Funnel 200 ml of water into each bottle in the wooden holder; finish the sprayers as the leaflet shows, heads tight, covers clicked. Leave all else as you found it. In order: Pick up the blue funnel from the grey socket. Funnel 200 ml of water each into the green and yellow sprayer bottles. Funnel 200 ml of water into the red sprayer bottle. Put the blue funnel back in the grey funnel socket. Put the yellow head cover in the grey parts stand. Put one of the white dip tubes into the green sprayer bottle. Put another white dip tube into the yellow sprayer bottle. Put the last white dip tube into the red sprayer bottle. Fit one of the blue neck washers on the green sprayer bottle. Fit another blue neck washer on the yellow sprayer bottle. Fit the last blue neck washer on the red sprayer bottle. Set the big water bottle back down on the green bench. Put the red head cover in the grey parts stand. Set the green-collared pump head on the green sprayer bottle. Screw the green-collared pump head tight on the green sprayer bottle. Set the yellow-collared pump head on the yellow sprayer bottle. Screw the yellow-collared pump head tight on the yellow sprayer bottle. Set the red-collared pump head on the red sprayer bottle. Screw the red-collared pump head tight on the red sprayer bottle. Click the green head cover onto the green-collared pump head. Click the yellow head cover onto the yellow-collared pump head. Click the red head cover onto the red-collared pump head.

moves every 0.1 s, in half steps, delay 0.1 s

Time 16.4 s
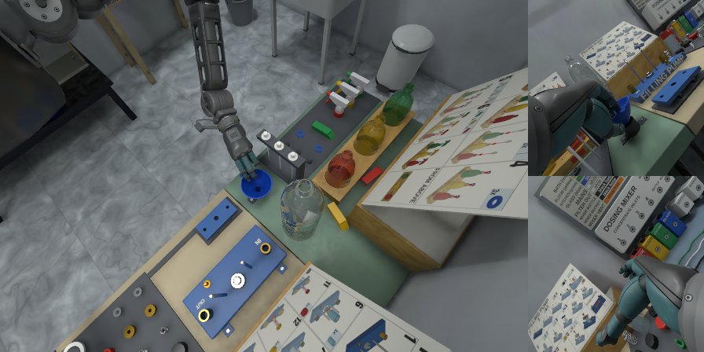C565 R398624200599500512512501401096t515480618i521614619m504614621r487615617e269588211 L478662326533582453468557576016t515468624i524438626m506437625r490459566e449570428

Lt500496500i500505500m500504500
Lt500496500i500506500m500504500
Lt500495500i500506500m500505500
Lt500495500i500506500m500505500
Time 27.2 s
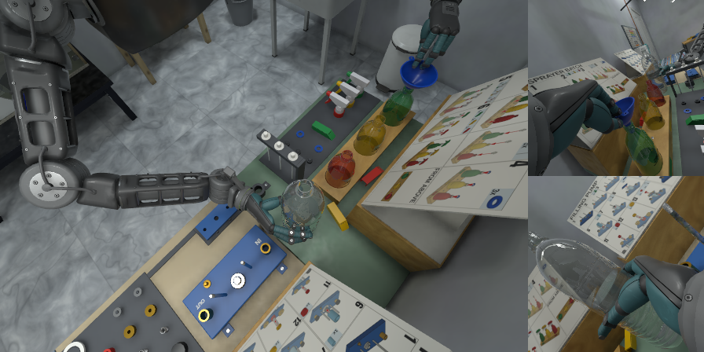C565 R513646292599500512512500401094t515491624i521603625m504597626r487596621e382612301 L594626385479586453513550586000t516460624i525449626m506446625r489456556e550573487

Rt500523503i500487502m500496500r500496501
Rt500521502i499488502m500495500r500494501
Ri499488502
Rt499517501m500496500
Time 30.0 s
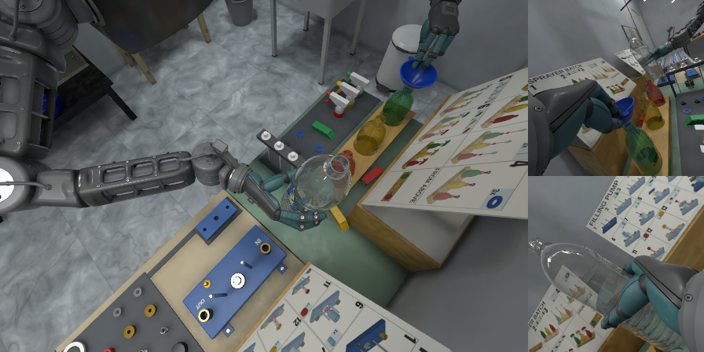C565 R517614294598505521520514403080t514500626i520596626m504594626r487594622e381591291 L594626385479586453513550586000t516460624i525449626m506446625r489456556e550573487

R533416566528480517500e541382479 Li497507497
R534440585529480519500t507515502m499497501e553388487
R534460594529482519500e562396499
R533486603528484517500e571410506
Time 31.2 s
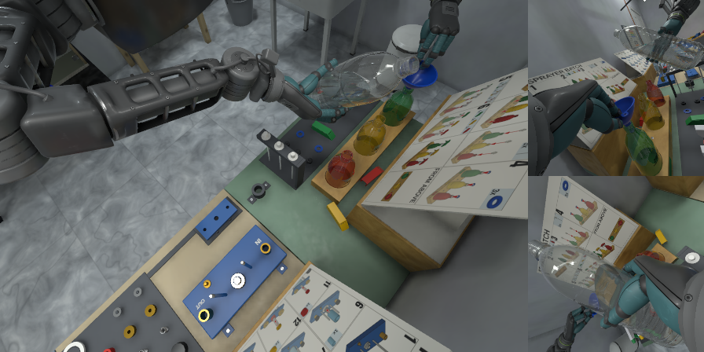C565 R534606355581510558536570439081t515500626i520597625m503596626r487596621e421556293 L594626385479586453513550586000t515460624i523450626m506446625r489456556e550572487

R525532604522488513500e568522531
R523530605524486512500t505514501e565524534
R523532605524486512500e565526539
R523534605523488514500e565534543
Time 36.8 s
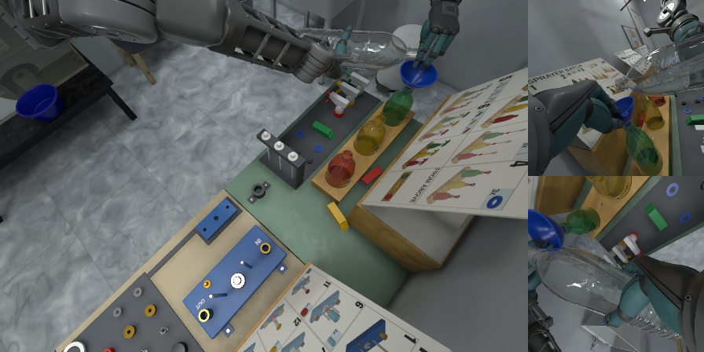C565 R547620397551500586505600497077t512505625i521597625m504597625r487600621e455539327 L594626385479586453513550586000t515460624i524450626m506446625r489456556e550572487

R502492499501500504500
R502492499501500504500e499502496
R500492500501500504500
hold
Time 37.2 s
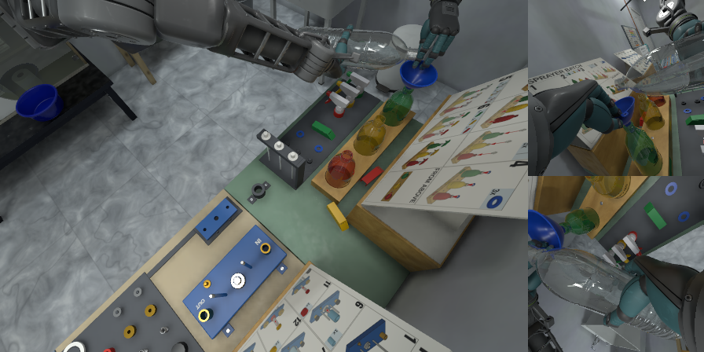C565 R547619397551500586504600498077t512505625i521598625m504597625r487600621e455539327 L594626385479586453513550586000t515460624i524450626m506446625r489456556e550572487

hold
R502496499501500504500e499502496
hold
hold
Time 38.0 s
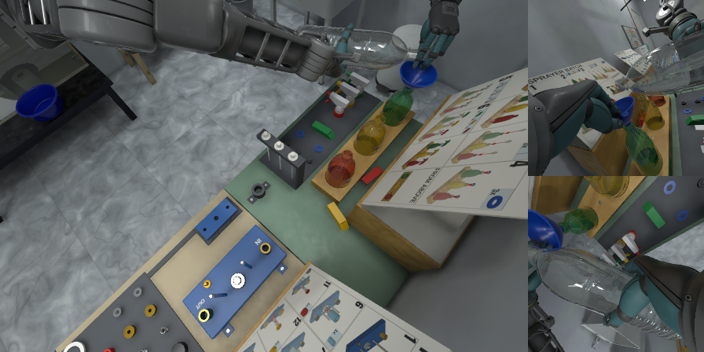C565 R547619397551500586503600498077t512505625i521598625m504597625r487600621e454540325 L594626385479586453513550586000t515460624i524450626m506446625r489456556e550572487

hold
hold
R502494499e499502496
R502492499500500504500e498504494
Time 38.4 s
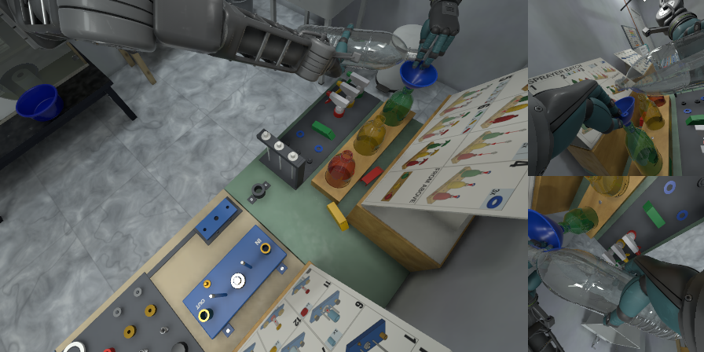C565 R547619397551500586503600498077t512505625i521598625m504597625r487600621e454541325 L594626385479586453513550586000t515460624i524450626m506446625r489456556e550572487

Re499502496
R500494500501500504500
R500494500
hold
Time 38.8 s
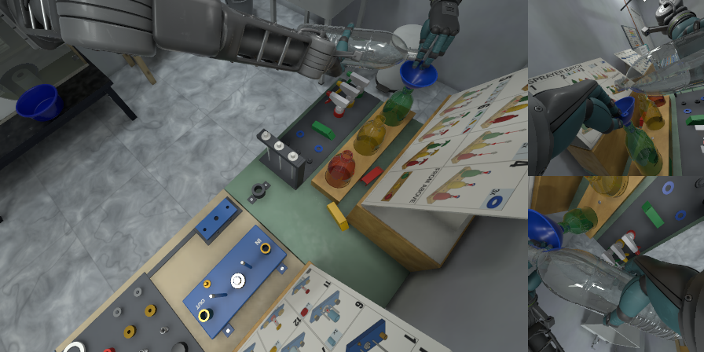C565 R547618397551501586501600498077t512505625i521598625m504597625r487600621e454541324 L594626385479586453513550586000t515460624i524450626m506446625r489456556e550572487

hold
Re498504494
hold
R502496499
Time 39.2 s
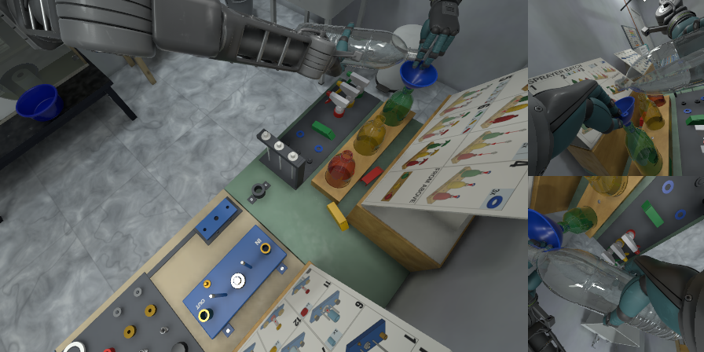C565 R547618397551500586501600499077t512505625i521598625m504597625r487600621e454543323 L594626385479586453513550586000t515460624i524450626m506446625r489456556e550572487

hold
Re499504496
hold
R502494499501500504500
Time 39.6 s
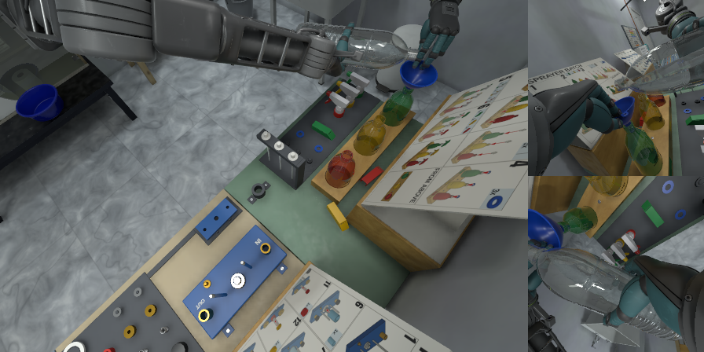C565 R547618397551500586501600499077t512505625i521598625m504597625r487600621e453544322 L594626385479586453513550586000t515460624i524450626m506446625r489456556e550572487

hold
hold
R500498500
hold
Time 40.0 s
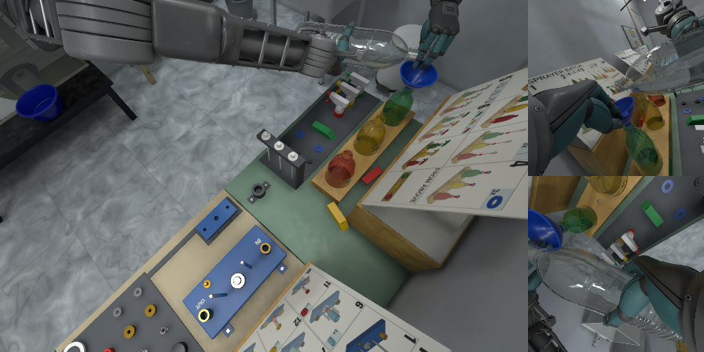C565 R547617397551500586500600499077t512505625i521598625m504597625r487600621e453543322 L594626385479586453513550586000t515460624i524449626m506446625r489456556e550572487

hold
hold
hold
hold
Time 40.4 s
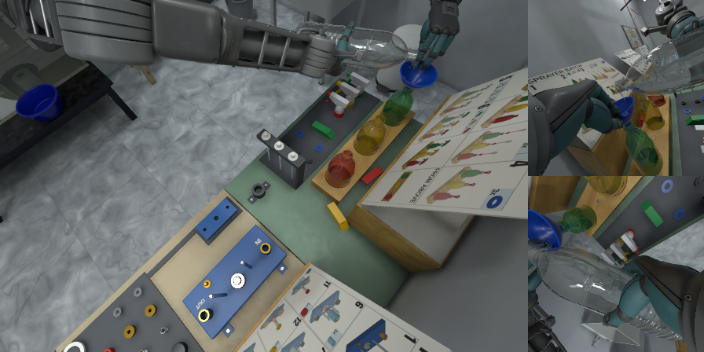C565 R547617397550500586500600499077t513505625i521598625m504597625r487600621e453543322 L594626385479586453513550586000t515460624i524449626m506446625r489456556e550572487

Re498504494
R502494499
hold
hold
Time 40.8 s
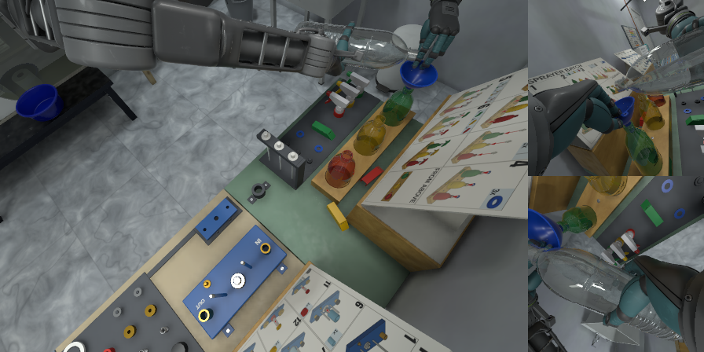C565 R547617397550500586500600499077t513505625i521598625m504597625r487600621e453544321 L594626385479586453513550586000t515460624i524449626m506446625r489456556e550572487

Re498506494
R500496500
hold
R501494502501500502500
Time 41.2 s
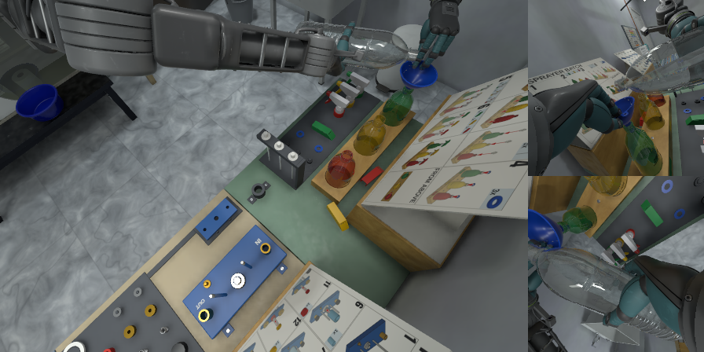C565 R547617397551500586500600500077t513505625i521598625m504597625r487600621e453545320 L594626385479586453513550586000t515460624i524449626m506446625r489456556e550572487

Re499504496
hold
hold
R502496499
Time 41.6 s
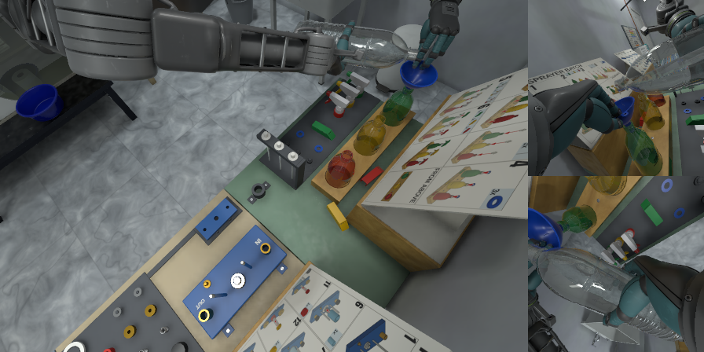C565 R547617397550500586500600500077t513505625i521598625m504597625r487600621e452546320 L594626385479586453513550586000t515460624i524449626m506446625r489456556e550572487

hold
hold
R502496499499500503500
hold
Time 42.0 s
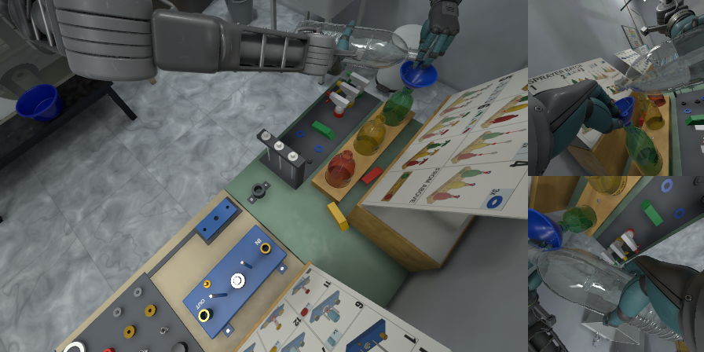C565 R547617397551500586500600500077t513505625i521598625m504597625r487600621e452546320 L594626385479586453513550586000t515460624i524449626m506446625r489456556e550572487

hold
R500496500501500502500
R500494500
hold
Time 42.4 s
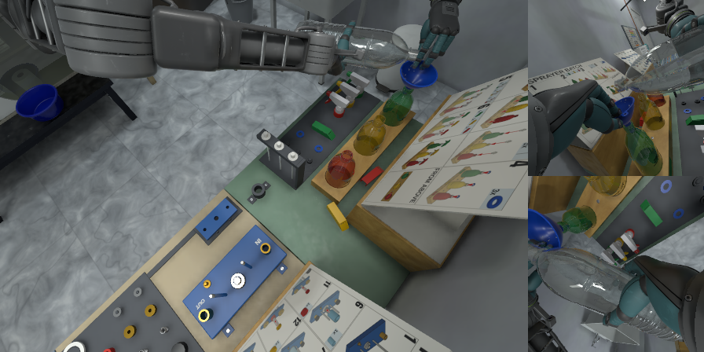C565 R547617397551501586499600500077t513505625i521598625m504597625r487600621e452546320 L594626385479586453513550586000t515460624i524449626m506446625r489456556e550572487

R502494499501500502500
hold
hold
R502496499501500502500
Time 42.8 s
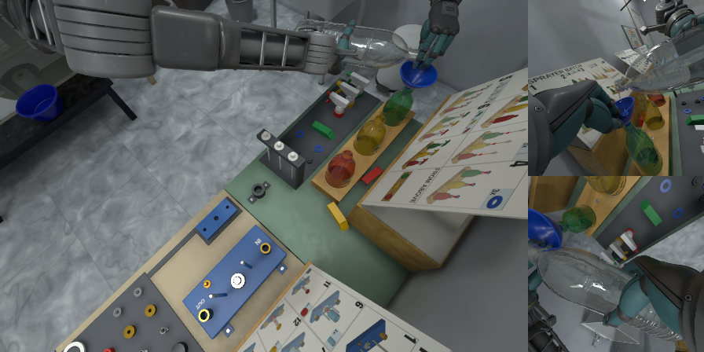C565 R547616397550501586499600500077t513505625i521598625m504597625r487600621e452546320 L594626385479586453513550586000t515460624i524449626m506446625r489456556e550572487

hold
hold
hold
R500496500
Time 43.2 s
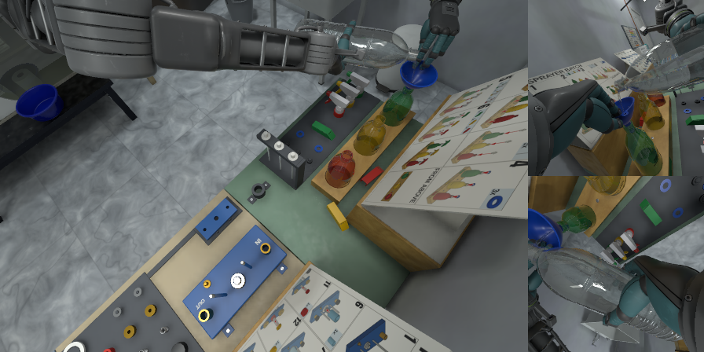C565 R547616397550501586498600500077t513505625i521598625m504597625r487600621e452546320 L594626385479586453513550586000t515460624i524449626m506446625r489456556e550572487

hold
hold
hold
hold
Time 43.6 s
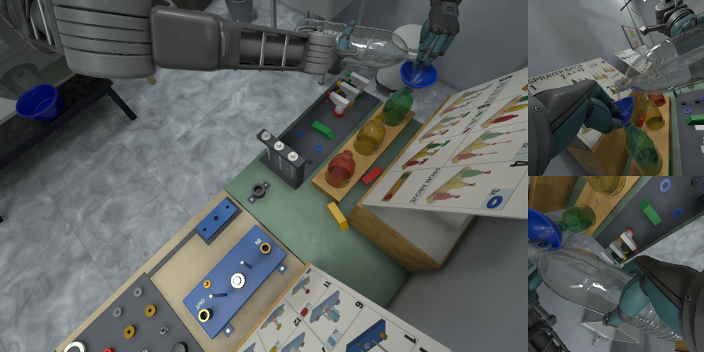C565 R547616397550501586498600500077t513505625i521598625m504597625r487600621e452546320 L594626385479586453513550586000t515460624i524449626m506446625r489456556e550572487

hold
R502494499501500504500 Lt503480492
hold
hold
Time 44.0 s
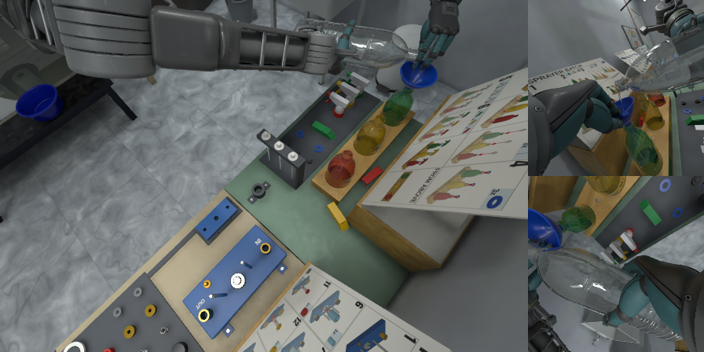C565 R547616397550501586498600501077t513505625i521598625m504597625r487600621e452546320 L594626385479586453513550586000t515460624i524449626m506446625r489456556e550572487

R501496502
hold
hold
hold
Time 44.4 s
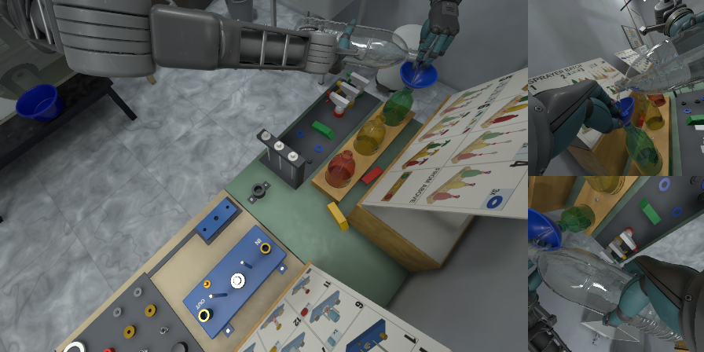C565 R547616397550501586497600501077t513505625i521598625m504597625r487600621e452545320 L594626385479586453513550586000t515460624i524449626m506446625r489456556e550572487

hold
R502496499
hold
R502494499499500503500
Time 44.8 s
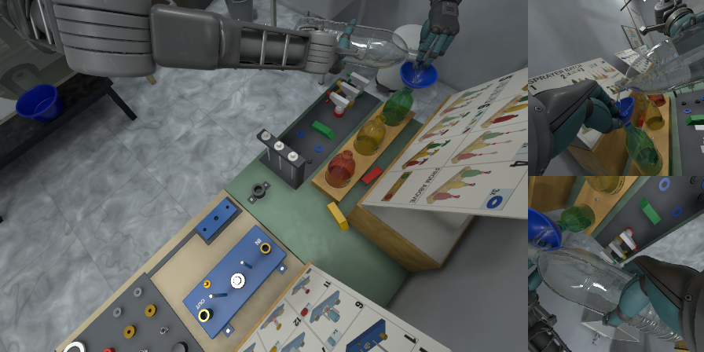C565 R547616397550501586497600501077t513505625i521598625m504597625r487600621e452545320 L594626385479586453513550586000t515460624i524449626m506446625r489456556e550572487

hold
hold
R500498500
hold
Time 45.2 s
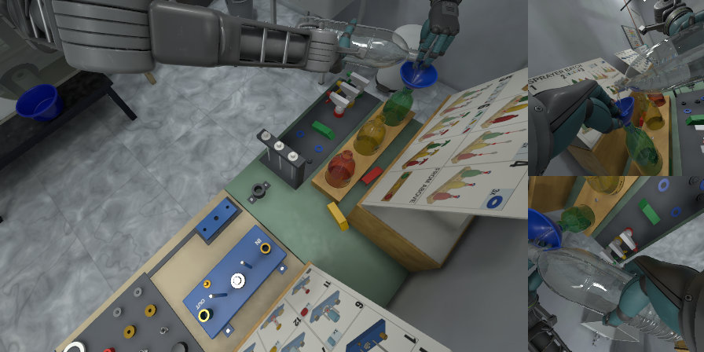C565 R547615397551501586496600501077t514505625i521598625m504597625r487600621e453545320 L594626385479586453513550586000t515460624i524449626m506446625r489456556e550572487

hold
hold
hold
hold
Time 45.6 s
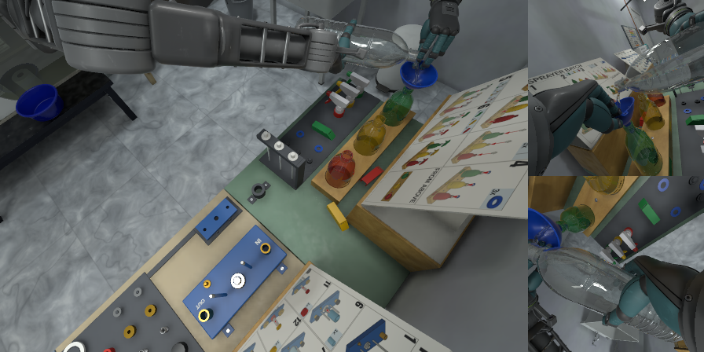C565 R547615397550501586496600501077t514505625i521598625m504597625r487600621e453545320 L594626385479586453513550586000t515460624i524449626m506446625r489456556e550572487

R502496499501500502500
R502494499
hold
R500494500501500502500
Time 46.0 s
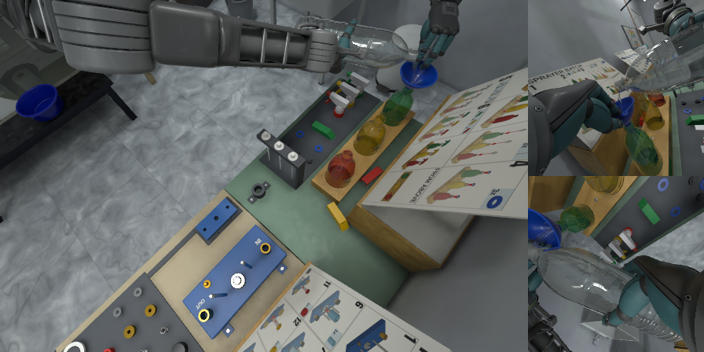C565 R547615397550501586496600501077t514505625i521598625m504597625r487600621e453545320 L594626385479586453513550586000t515460624i524449626m506446625r489456556e550572487

hold
hold
hold
hold
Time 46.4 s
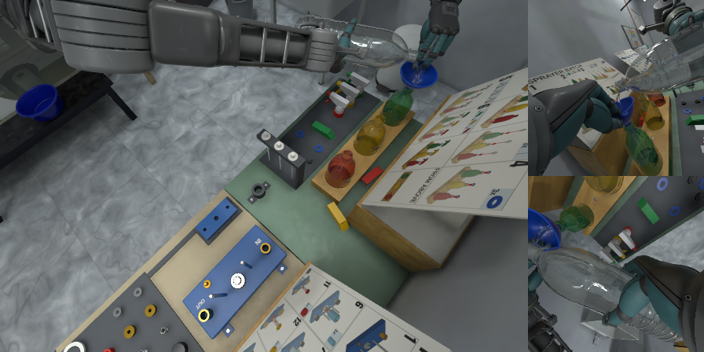C565 R547615397550501586495600501077t514505625i521598625m504597625r487599621e452544320 L594626385479586453513550586000t515460624i524449626m506446625r489456556e550572487

hold
hold
hold
hold
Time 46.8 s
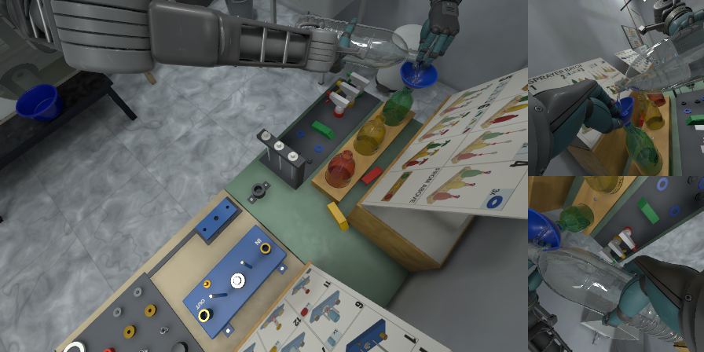C565 R547615397550501586495600501077t514505625i521598625m504597625r487599621e452544320 L594626385479586453513550586000t515460624i524449626m506446625r489456556e550572487

R502496499501500502500
hold
hold
hold
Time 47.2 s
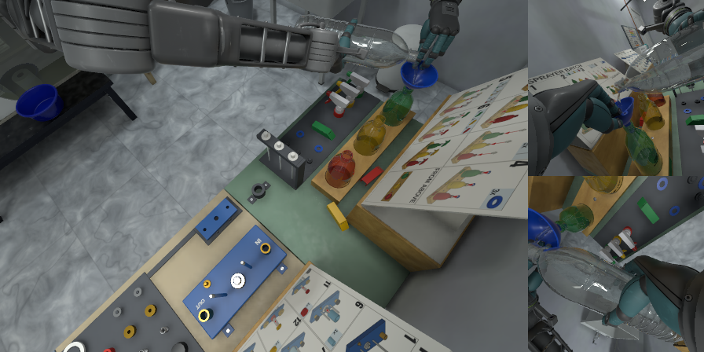C565 R547615397550501586495600502077t514505625i521598625m504597625r487599621e452544320 L594626385479586453513550586000t515460624i524449626m506446625r489456556e550572487

hold
hold
hold
hold
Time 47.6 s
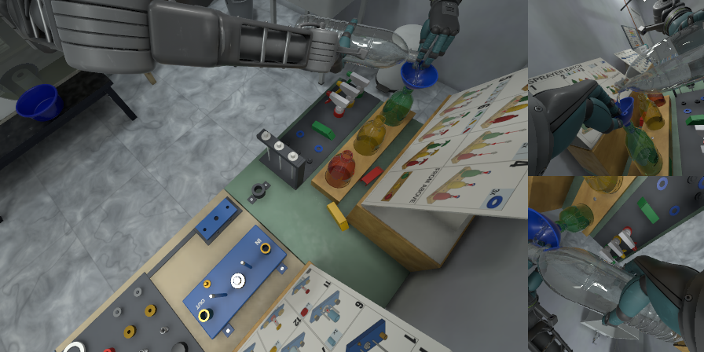C565 R547615397550501586495600502077t514505625i521598625m504597625r487599621e452544320 L594626385479586453513550586000t515459624i524449626m506446625r489456556e550572487

hold
hold
hold
hold
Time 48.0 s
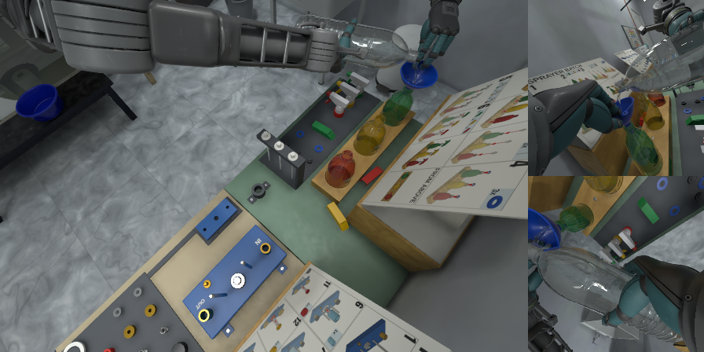C565 R547615397550501586495600502077t514505625i521598625m504597625r487599621e452544320 L594626385479586453513550586000t515460624i524449626m506446625r489456556e550572487

hold
hold
hold
hold
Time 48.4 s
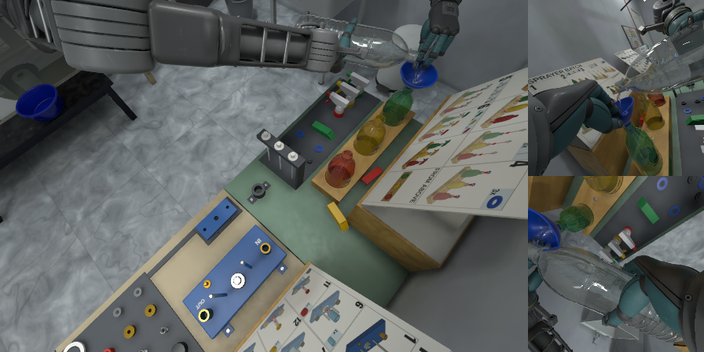C565 R547615397550501586495600502077t514505625i521598625m504597625r487599621e452544320 L594626385479586453513550586000t515460624i524449626m506446625r489456556e550572487

hold
hold
hold
hold
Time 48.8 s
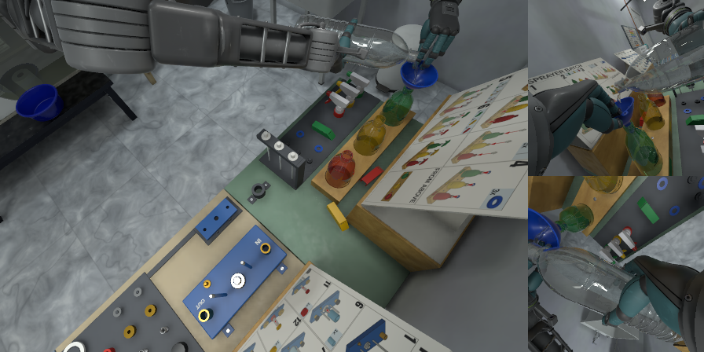C565 R547615397550501586495600502077t514505625i521598625m504597625r487599621e452544320 L594626385479586453513550586000t515460624i524449626m506446625r489456556e550572487

hold
hold
hold
hold
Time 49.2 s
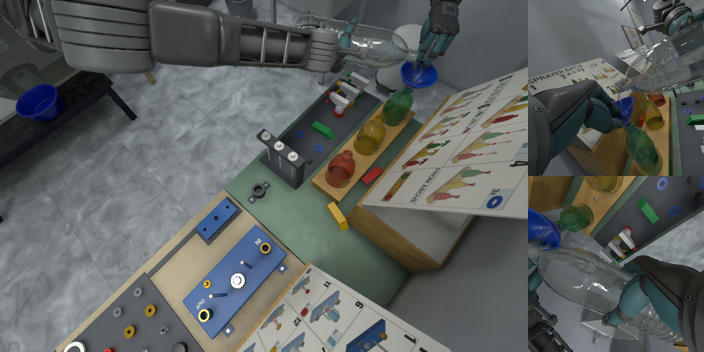C565 R547615397550501586495600502077t514505625i521598625m504597625r487599621e452544320 L594626385479586453513550586000t515460624i524449626m506446625r489456556e550572487

hold
hold
hold
hold
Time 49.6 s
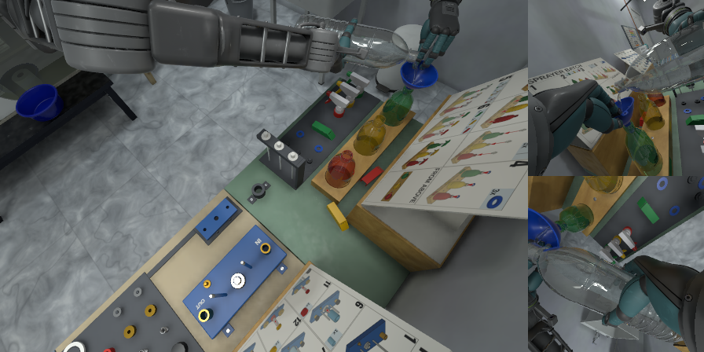C565 R547615397550501586495600502077t514505625i521598625m504597625r487599621e452544320 L594626385479586453513550586000t515460624i524449626m506446625r489456556e550572487

hold
hold
Lt503481492i498507497m500506497
hold
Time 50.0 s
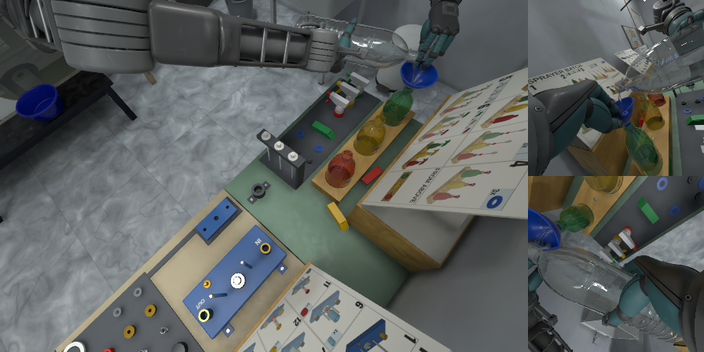C565 R547615397550501586495600502077t514505625i521598625m504597625r487599621e452544320 L594626385479586453513550586000t515460624i524449626m506446625r489456556e550572487

R500506500498500494500
R502514499494500490500
R502522499492500486500
R504522499491502484500
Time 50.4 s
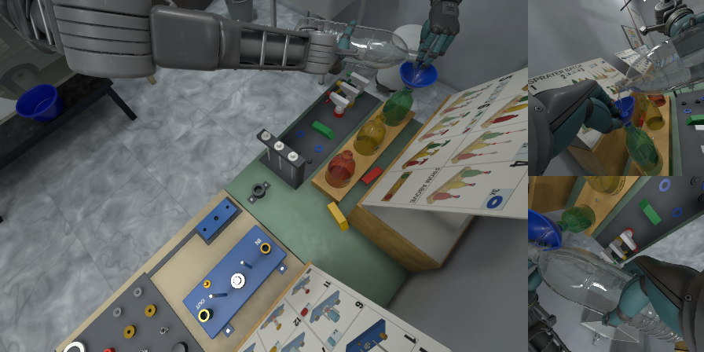C565 R547617397550501586500600499077t514505625i521597625m504597625r487599621e452547320 L594626385479586453513550586000t515460624i524450626m506446625r489456556e550572487

R504524499492502486500
R504520499493500488500
R502514499496500491500
R502506499498500494500
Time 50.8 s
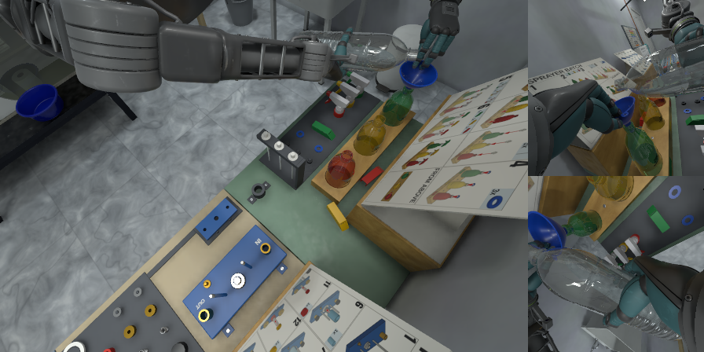C565 R547622397551500586510599494077t512504625i521597625m504597625r487600621e453550319 L594626385479586453513550586000t515460624i524450626m506445625r489456556e550572487

R502502499
hold
hold
hold
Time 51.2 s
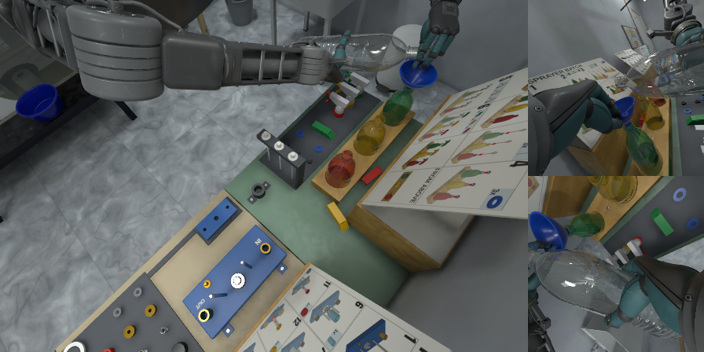C565 R548623397551499586513599493077t510504625i521597625m504597625r487600621e453552318 L594626385479586453513550586000t515460624i524450626m506445625r489456556e550572487

hold
hold
hold
Lt505480492i499505498m499507497
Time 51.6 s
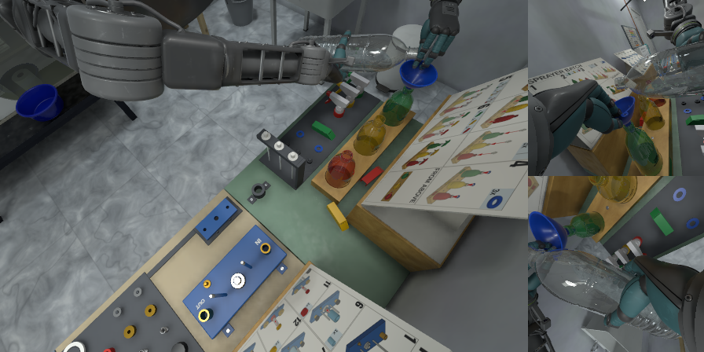C565 R548623397551499586513599493077t511504625i521597625m504597625r487600621e453552318 L594626385479586453513550586000t515460624i524450626m506445625r489456556e550572487

hold
hold
hold
hold
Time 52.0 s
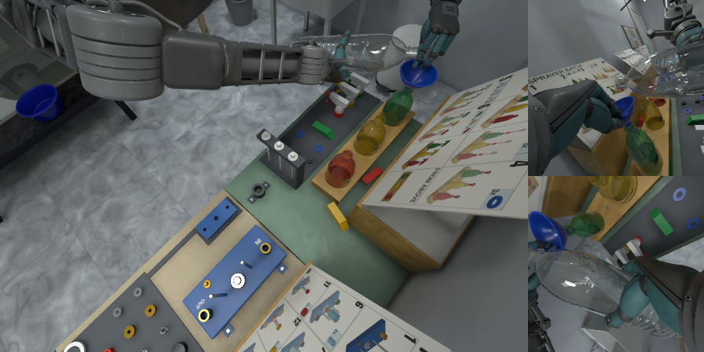C565 R547623397551499586513599493077t510504625i521597625m504597625r487600621e453552318 L594626385479586453513550586000t515460624i524450626m506445625r489456556e550572487

hold
hold
hold
hold
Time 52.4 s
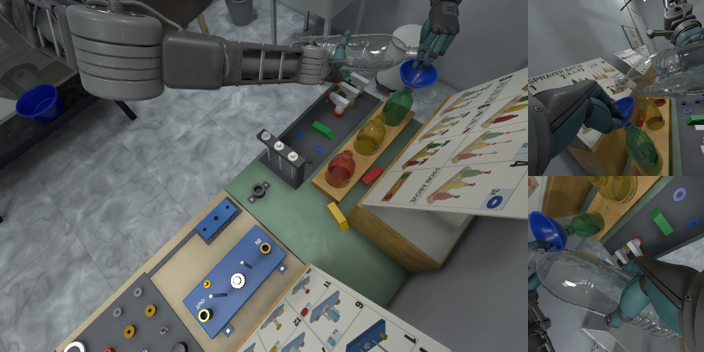C565 R548623397551499586513599493077t510504625i521597625m504597625r487600621e453552318 L594626385479586453513550586000t515460624i524450626m506445625r489456556e550572487

hold
hold
hold
hold
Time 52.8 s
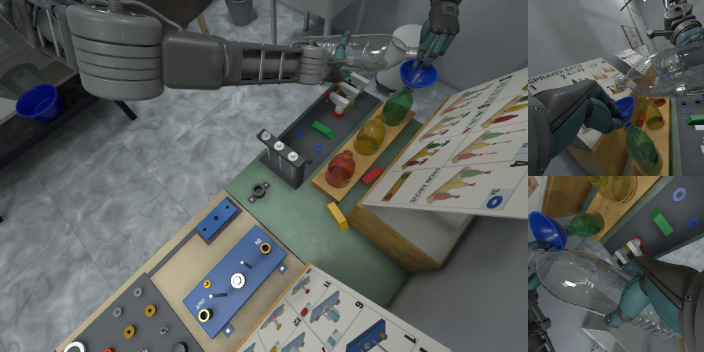C565 R548623397551499586513599493077t510504625i521597625m504597625r487600621e453552318 L594626385479586453513550586000t515460624i524450626m506445625r489456556e550572487

R501476502501502504500 L500478500
R501456504 L500458500
R497442499501504504500 L495446493
R489446489502504506500 L487450484
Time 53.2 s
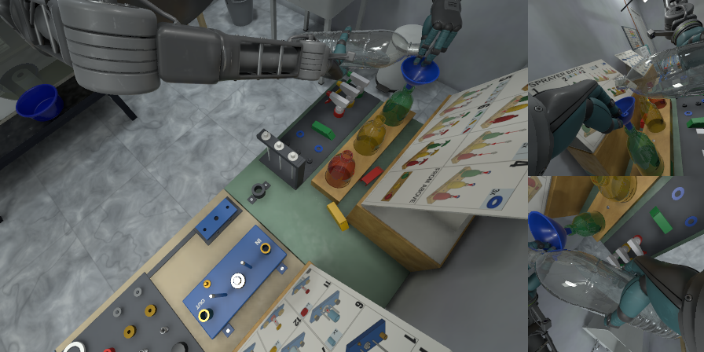C565 R548617397552499586512599493077t510504625i522597625m504597625r488600621e451546318 L594621385479586453513550586000t515460624i524450626m506445625r489456556e550570489

R470464469504504505500 L468468463499500498500
R455484451504504505500 L450486445499502498500
R445498443502506506500 L439500434499504498500
R443496443502506506500 L438500432
